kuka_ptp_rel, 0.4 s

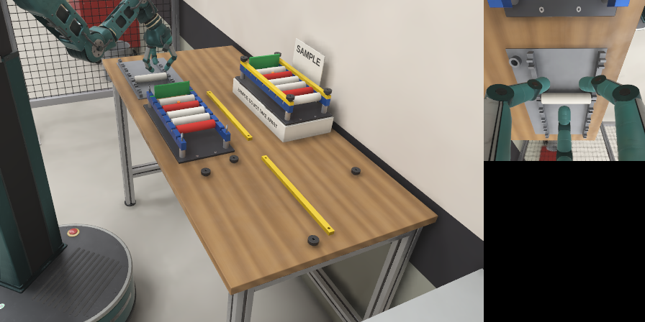R joints -84 31 82 -31 -93 -115, 170 503 109, -10 11 -99, -96 -26 7, 45, tips 0 -31 152, 27 15 152, -27 15 152. Torso joints 710. Base. Camera 917 -830 756, -23 79 -57, 94 33 7

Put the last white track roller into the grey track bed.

PTP_REL {A1 -6.18, A2 8.73, A3 -25.12, A4 -1.44, A5 11.19, A6 13.92}
GRIP(44.8)
